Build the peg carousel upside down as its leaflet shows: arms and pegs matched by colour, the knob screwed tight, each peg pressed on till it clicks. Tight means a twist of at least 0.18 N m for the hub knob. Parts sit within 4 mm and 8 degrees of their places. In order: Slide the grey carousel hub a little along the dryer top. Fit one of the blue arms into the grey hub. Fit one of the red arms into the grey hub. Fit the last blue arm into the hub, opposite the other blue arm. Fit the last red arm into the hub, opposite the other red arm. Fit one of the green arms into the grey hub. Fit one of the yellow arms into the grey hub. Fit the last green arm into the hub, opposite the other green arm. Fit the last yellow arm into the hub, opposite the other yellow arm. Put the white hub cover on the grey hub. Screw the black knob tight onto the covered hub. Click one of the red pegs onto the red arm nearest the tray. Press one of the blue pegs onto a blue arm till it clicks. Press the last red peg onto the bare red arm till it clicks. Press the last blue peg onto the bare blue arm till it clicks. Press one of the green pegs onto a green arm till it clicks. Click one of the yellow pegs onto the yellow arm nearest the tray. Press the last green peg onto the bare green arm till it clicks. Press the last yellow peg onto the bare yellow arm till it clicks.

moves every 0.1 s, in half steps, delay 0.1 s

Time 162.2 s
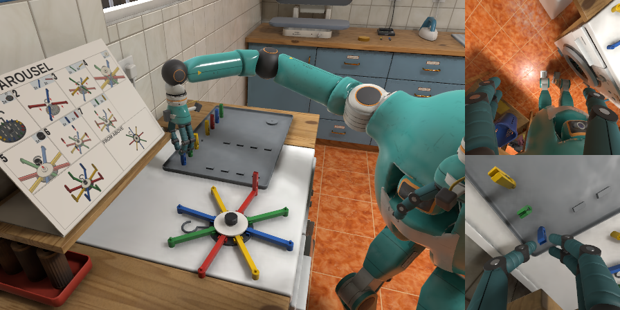C533 R461632467498600495567497426016t500483646i512517647m488516647e530576500 L582597337501600500449501586126t500575645i512426647m488426647e615570278

R500522500t500506500i500495500m500495500
R500512500t500506500i500495500m500495500
R500506500t500501500i500498500m500495500
Ri500500499m500495500
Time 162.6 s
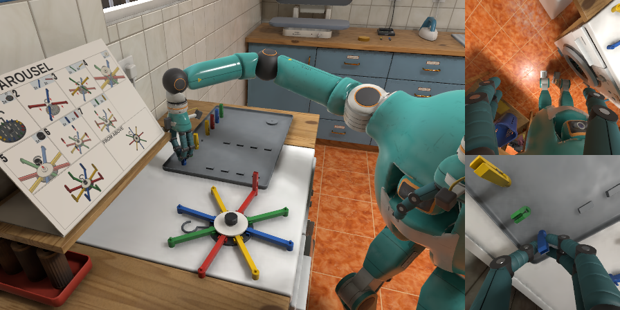C533 R461637468498600495566498425006t500489646i512513647m488511647e530577500 L582597337501600500449501586126t500575645i512426647m488426647e615570278

Rt500500499i500500499m500495500
Rt500508497i500495498m500497498
Rt500517492i500488496m500492495
Rt500524487i500481492m500486492
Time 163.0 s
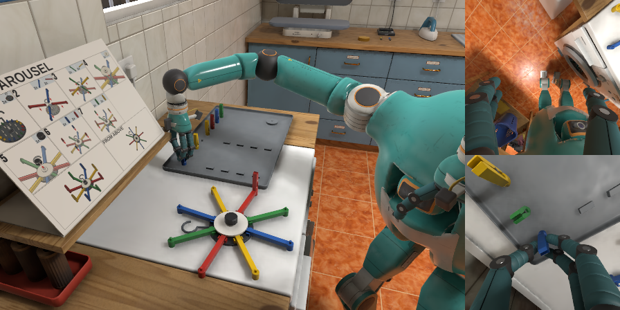C533 R461638468498600495566498425003t500490646i512513646m488505646e530577500 L582597337501600500449501586126t500575645i512426647m488426647e615570278

R500498500t500523487i500477490m500486493
R500490500t500520488i500476489
R500478500t500519489m500490495
R503462499i500475489
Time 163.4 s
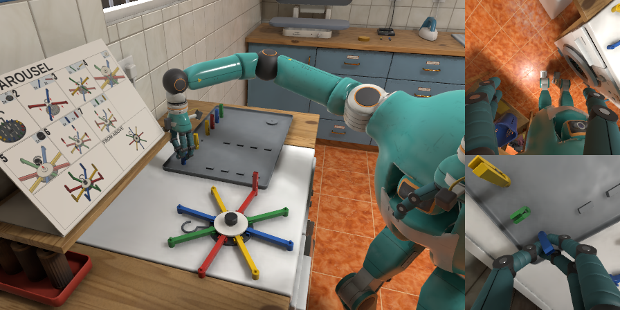C533 R461637467498600495566497425000t500495644i512514647m488500643e530577500 L582597337501600500449501586126t500575645i512426647m488426647e615570278

R512454496
R539456487500494500500
R565466475500486500500
R573480454500464496500
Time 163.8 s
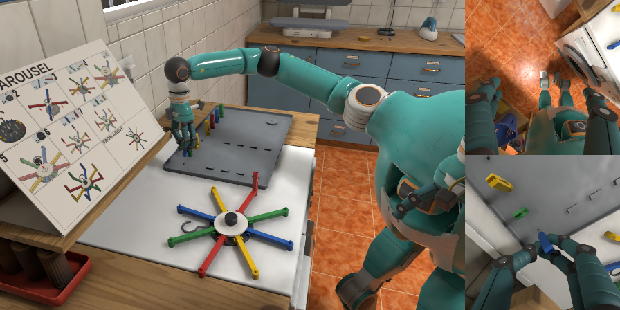C533 R465628466498600495567498426000t500495644i512514647m488500643e532574502 L582597337501600500449501586126t500575645i512426647m488426647e615570278

R566492432500440493500
R534498415500428493500
R503500408501424491500
R490500407501424491500i500475488e438524426
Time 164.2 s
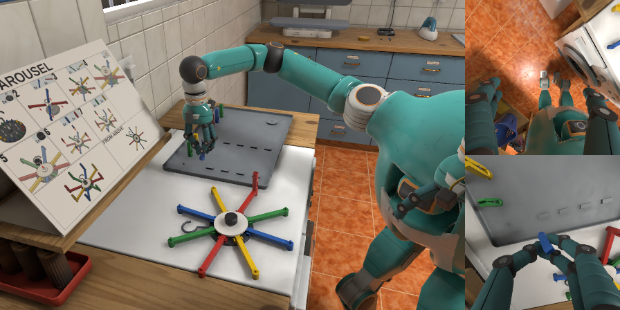C533 R478625452503600495591495458000t500495644i512514647m488500643e532573502 L582597337501600500449501586126t500575645i512426647m488426647e615570278

R487500407503424492500
R484502408504424493500
R478510406503426495500
R476512414502436497500
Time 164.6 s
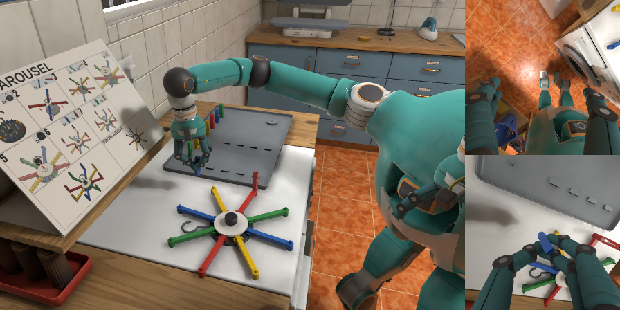C533 R475625432511599501598489515000t500495644i512514647m488500643e519579484 L582597337501600500449501586126t500575645i512426647m488426647e615570278

R476514424504448498500
R480512441503466499500
R485508456502480501500t500518490i500474487
R492504479
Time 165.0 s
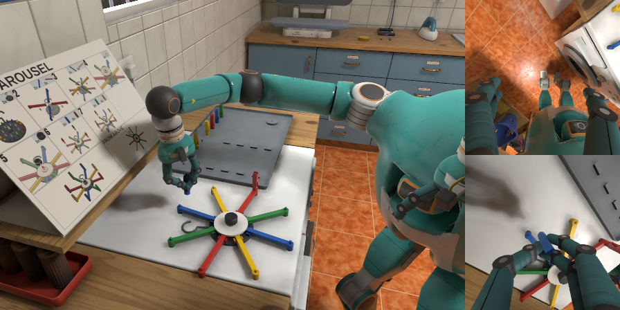C533 R470628415512599508585486551000t500495644i512514647m488500643e512582464 L582597337501600500449501586126t500575645i512426647m488426647e615570278

R497502493500498500500
hold
hold
hold
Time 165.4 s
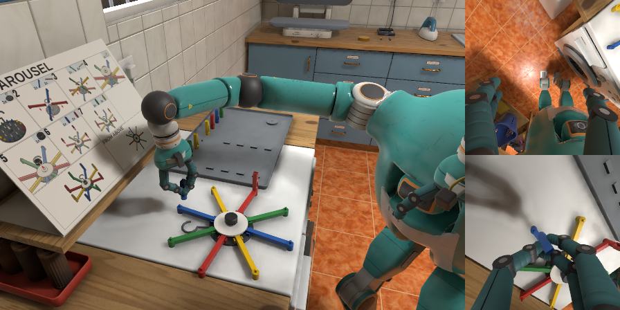C533 R469629412511599509583486554000t500494644i512514647m488500643e512583461 L582597337501600500449501586126t500575645i512426647m488426647e615570278

R485508493504500498500
R474514489509500494500e494496445
R480516490e496492457
R493512496e498494487
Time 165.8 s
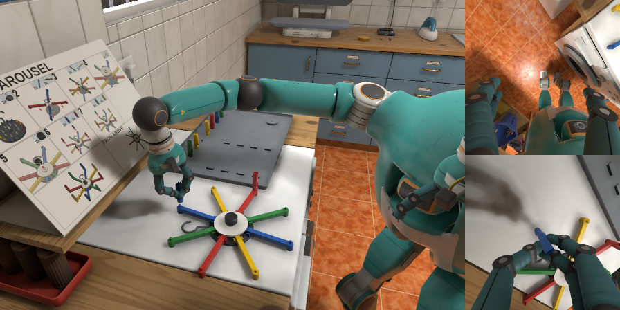C533 R465631411514598512582481554000t500494644i512514647m488500643e511583455 L582597337501600500449501586126t500575645i512426647m488426647e615570278

R500512500500500500500
R502514501
R500516500
R500516500t500517491i500473486
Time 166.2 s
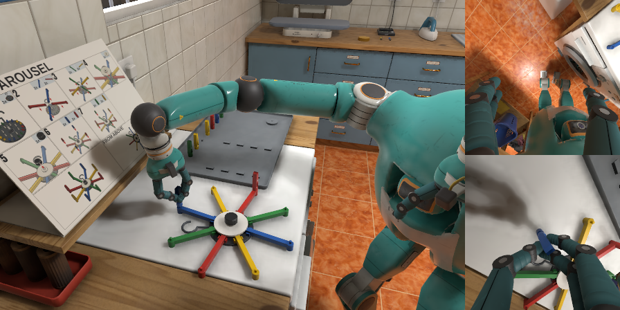C533 R465634411514598512582481554000t500494644i512514647m488500643e511583453 L582597337501600500449501586126t500575645i512426647m488426647e615570278

R500518500
R499520502
hold
hold
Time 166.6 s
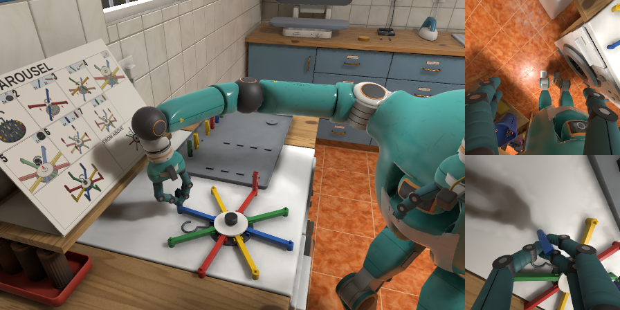C533 R465636411514598512582481553000t500494644i512513647m488500643e511584453 L582597337501600500449500586126t500575645i512426647m488426647e615570278

hold
R500506500t500513494i500479491m500493496
R500502500t500505498i500493498m500497499
R500500500t500499500i500501500m500501500
R499498502t500498500i500502500m500502500
R499490502t500497500i500503500m500503500
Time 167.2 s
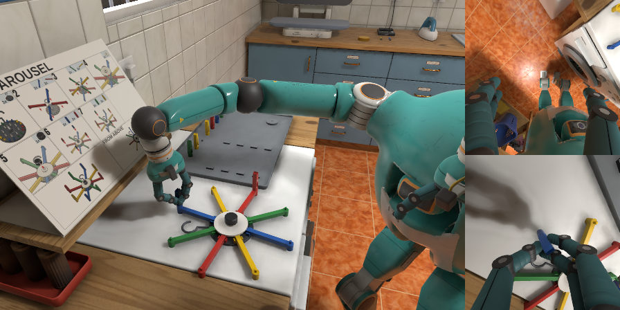C533 R465635411514598513582481554000t500493645i512515647m488501644e511583453 L582597337501600500449501586126t500575645i512426647m488426647e615570278

R500478500t500496500i500503500m500504500
R501464498t500490500i500508499m500514502
R502452501t500490500i500506499m500514502
R501432510i500502499m500512502e506458499
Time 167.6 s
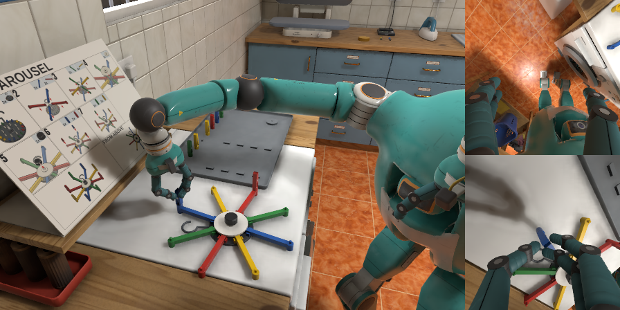C533 R465629411514598512582481554012t500486645i512521647m488509644e511581453 L582597337501600500449501586126t500575645i512426647m488426647e615570278

R503418525500504500500t500496501i500498500m500507502e511436512 Le502500501
R509436562499516502500t500498501i500497500m500504501e517440555
R514466598498526503500e523462599
R516490618498532503500
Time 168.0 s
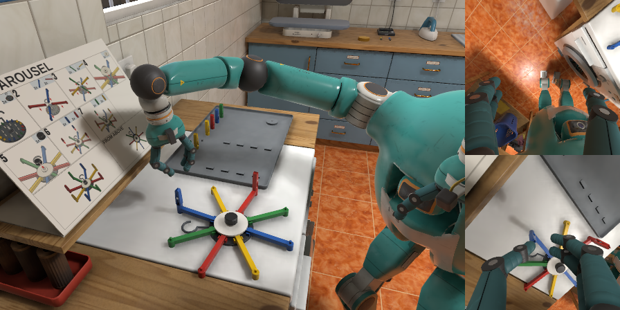C533 R466615420514598511587483547022t500480645i512520647m488518646e514570458 L582597337501600500449500586126t500575645i512426647m488426647e616570278

R516502623498538503500
R516506618497542505500
R516506618499544506500
R517506621499546506500
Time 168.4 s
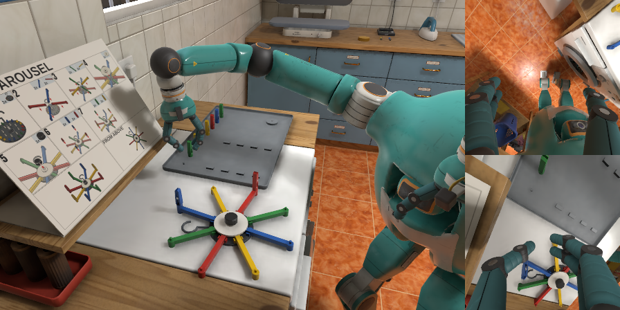C533 R470615447512599505597487519023t500480646i512520647m488519646e521569483 L582597337501600500449500586126t500575645i512426647m488426647e616570278

R518506619499548506500
R518506619499548506500
R516506618501548506500
R516504618501548506500
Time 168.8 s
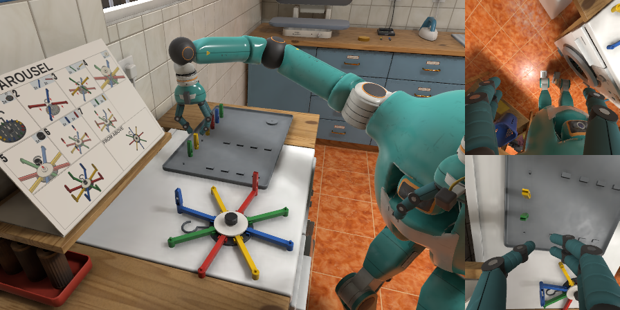C533 R474617473508600500598492483023t500480646i512520647m488519646e534569502 L582597337501600500449500586126t500575645i512426647m488426647e616570278

R517504621501548506500
R517506621501546506500
R516506618503542507500
R516506618504540505500
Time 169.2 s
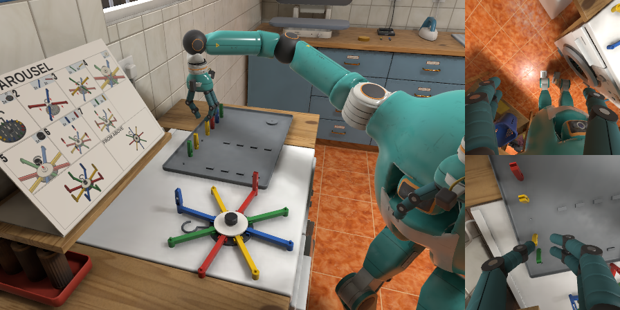C533 R478618500504600498586496450023t500480646i512520647m488519646e547568513 L582597337501600500449500586126t500575645i512426647m488426647e616570278

R516508614502536504500
R515516601502530504500
R512526583503522502500e519506512
R507536549502514501500
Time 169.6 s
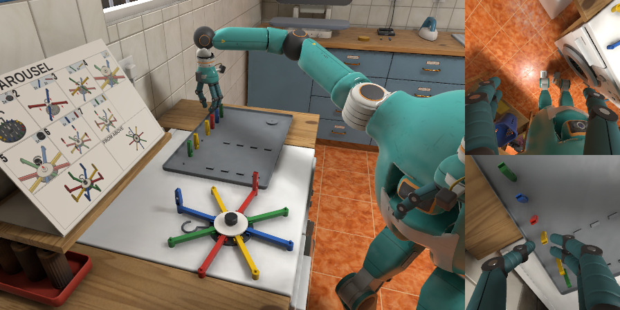C533 R482620524500600500571500429023t500480646i512520647m488519646e555567518 L582597337501600500449500586126t500575645i512426647m488426647e616570278

R502540520
R502526508502502501500
hold
R500500500
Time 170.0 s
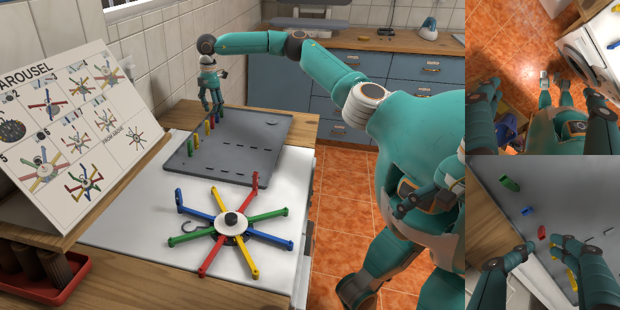C533 R483627529500600500567501426023t500480646i512520647m488519646e556568519 L582597337501600500449501586126t500575645i512426647m488426647e616570278

hold
hold
R499514502498502499500t500505500i500495500m500496500
R498530503499504497500
R498536503t500505500i500495500m500496500
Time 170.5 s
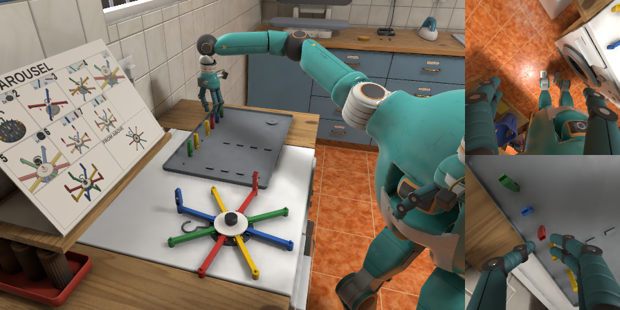C533 R482628529500600500567500426021t500481646i512519647m488519646e556568519 L582597337501600500449501586126t500575645i512426647m488426647e616570278

R498534499t500505500i500495500m500496500
R501528498t500505500i500495500m500496500
R500522500t500505500i500495500m500496500
R502516501t500505500i500495500m500495500
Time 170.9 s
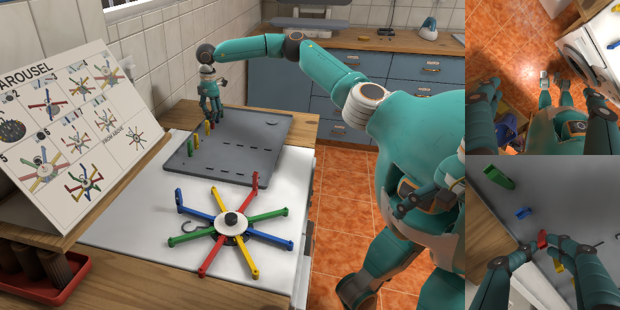C533 R482635529501600500566500425009t500487646i512513647m488514646e555568518 L582597337501600500449501586126t500575645i512426647m488426647e616570278

R500510500t500500499i500500499
Rt500499499i500500499m500495500
Rm500495500
Rm500495500
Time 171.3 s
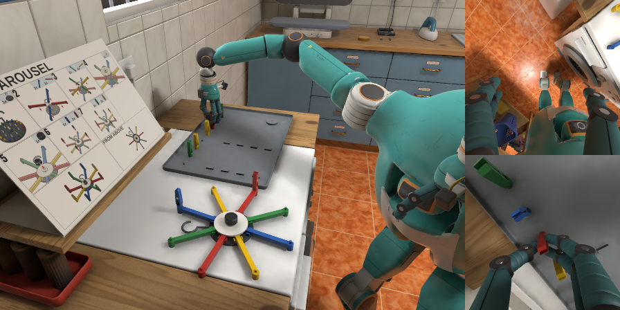C533 R482637529501600500566500425006t500488645i512513647m488509646e554568518 L582597337501600500449501586126t500575645i512426647m488426647e616570278

Rt500509497i500493498m500495498
Rt500518492i500486495m500490494
R500490500t500524487i500480491m500485491
R500476500t500520488i500479490m500488493
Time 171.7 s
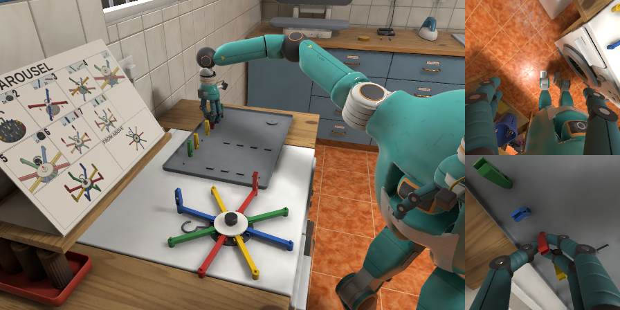C533 R482637529501600500566500425000t500491644i512512647m488502645e554568518 L582597337501600500449501586126t500575645i512426647m488426647e616570278

R500448500t500519489i500477489m500489494
R499424494t500518490
R499418467500502500500
R502430433e497502501
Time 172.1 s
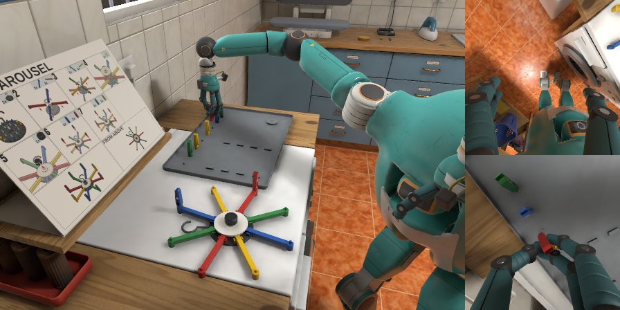C533 R482627529500600500566500425000t500493643i512513647m488499643e555567518 L582597337501600500449501586126t500575645i512426647m488426647e616570278

R502462405499502497500
R500492387
R500508382499502497500
R501510381
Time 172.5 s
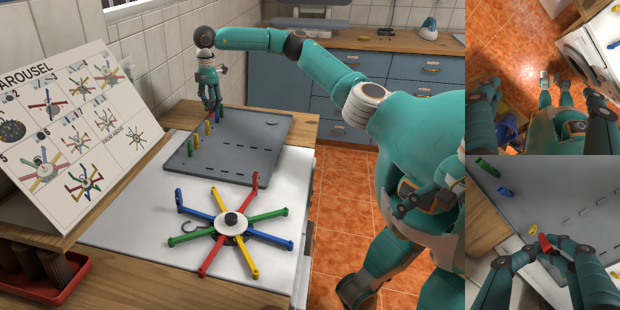C533 R482618509501600500565499424000t500493643i512513647m488499643e555567518 L582597337501600500449501586126t500575645i512426647m488426647e616570278

R500510378499504497500t500518491i500476488
R500510378
R500508382497502498500
R500508382497502498500
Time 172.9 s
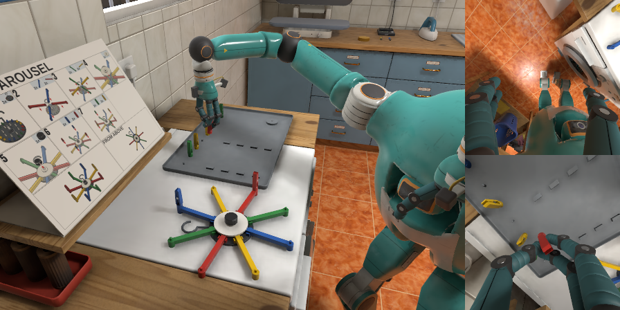C533 R482620482503600500563498422000t500493644i512513647m488499643e547567513 L582597337501600500449501586126t500575645i512426647m488426647e616570278

R501510381498504496500
R502510379
R500510378498504499500e447504446
R499508380497504498500e446498436
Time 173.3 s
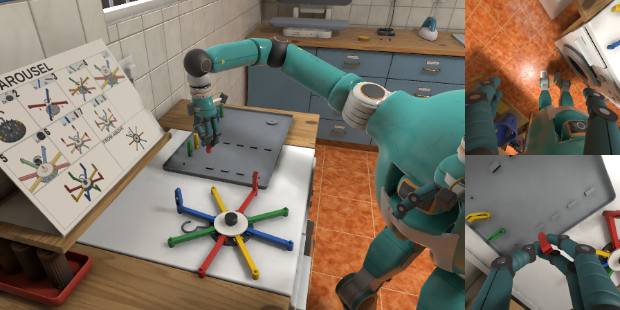C533 R482622456505600499561496421000t500493644i512513647m488499643e536569504 L582597337501600500449501586126t500575645i512426647m488426647e616570278

R501508381e446506431
R501510381499502497500e447508422
R501510381499504497500
R499508380497504498500
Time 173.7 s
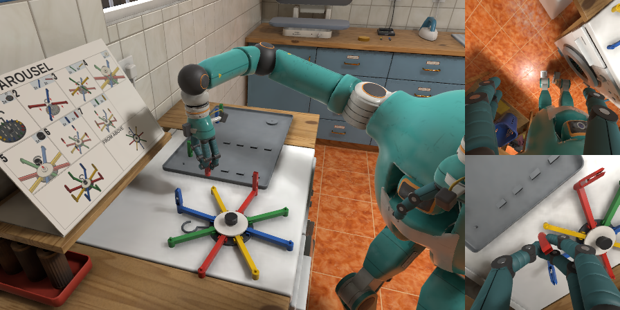C533 R482624429508600498559494420000t500493644i512513647m488499643e524570488 L582597337501600500449501586126t500575645i512426647m488426647e616570278

R501510381i500475487
R502510379498502499500
R501508381498504499500
R501508381498504499500
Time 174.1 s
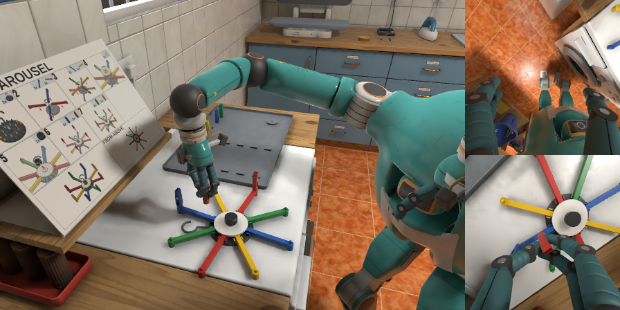C533 R482626402509600496557492418000t500493644i512513647m488499643e515572468 L582597337501600500449501586126t500575645i512426647m488426647e616570278

R501510381498502499500
R502510383498502499500
R500510394498502499500
R500508408498502499500
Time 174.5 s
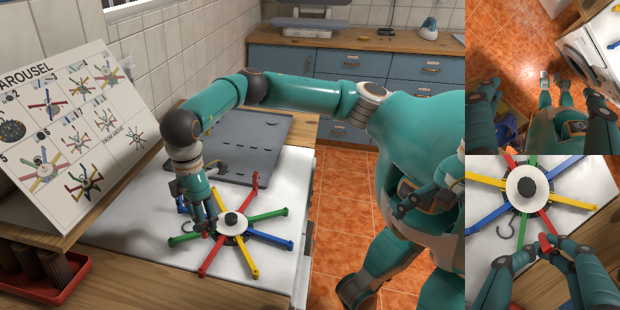C533 R482628376511599496555490417000t500493644i512513647m488499643e512575443 L582597337501600500449501586126t500575645i512426647m488426647e616570278

R502506428
R501504449
R500502474
hold
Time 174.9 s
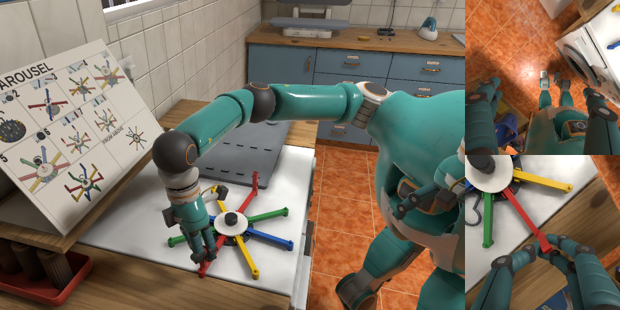C533 R482629360511599495554490417000t500493644i512513647m488499643e516577425 L582597337501600500449501586126t500575645i512426647m488426647e616570278

hold
R500500500
Rt500517491i500474486
hold
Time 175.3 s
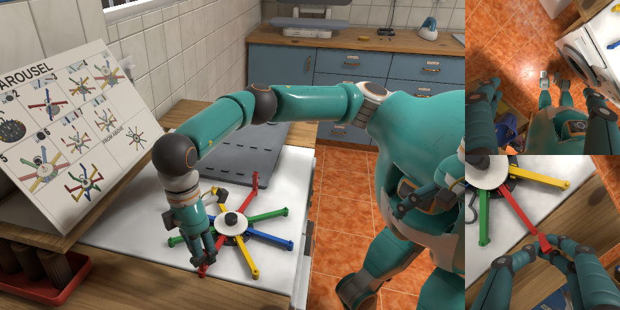C533 R482629359511599495555490417000t500493644i512513647m488499643e516577424 L582597337501600500449501586126t500575645i512426647m488426647e616570278

hold
R493508515497502498500
R487514525495504497500
R487514520
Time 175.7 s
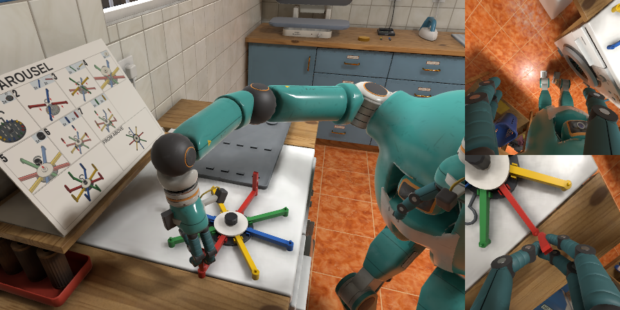C533 R481631360512599493553488416000t500493644i512512647m488499642e515577425 L582597337501600500449500586126t500575645i512426647m488426647e616570278

R496512507
R500514500
R501514498
R500516500
